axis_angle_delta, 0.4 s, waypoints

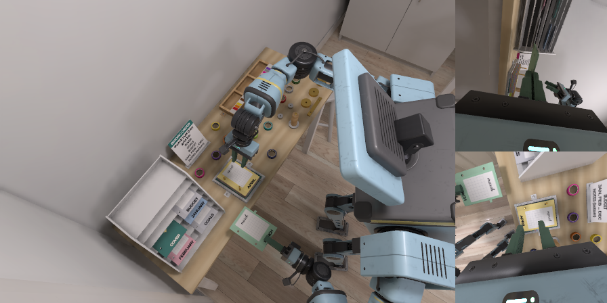R 545 -41 214, 11 23 -97, 91 -42 0, 30. L 405 195 74, 90 -43 1, 0 2 100, 2. Base. Camera 417 404 1224, 16 -42 -89, -98 -18 -9

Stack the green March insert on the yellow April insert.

right position: 0.0 0.0 0.0
left position: 0.6 -8.7 2.3; rotation: 0.79 0.00 -0.62 0.2; gripper: 0.3
base: 0.0 0.0 0.0
